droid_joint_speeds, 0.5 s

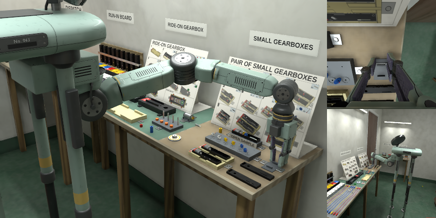R joints 12 103 105 63 71 82 -72, 706 -441 22, 0 -2 -100, 0 -100 2, 27. Torso joints 609. Base. Camera -265 -985 628, 59 71 -37, 77 -64 -1

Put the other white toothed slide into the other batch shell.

[-0.45, 0.24, -0.21, 0.65, -0.11, -0.09, -0.20, 0.81, 0.000, 0.000, 0.000, 0.000]
